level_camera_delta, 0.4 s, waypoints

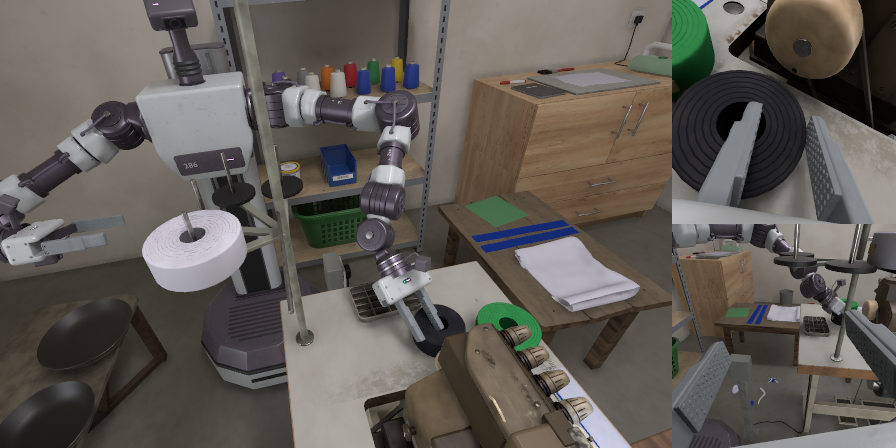R -459 359 517, 95 7 30, 31 -27 -91, 104. L 151 580 412, 41 58 -70, -87 2 -49, 37. Camera 625, -4 59 81, 100 6 0

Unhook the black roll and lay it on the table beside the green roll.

R499500500 L499504500500500500479
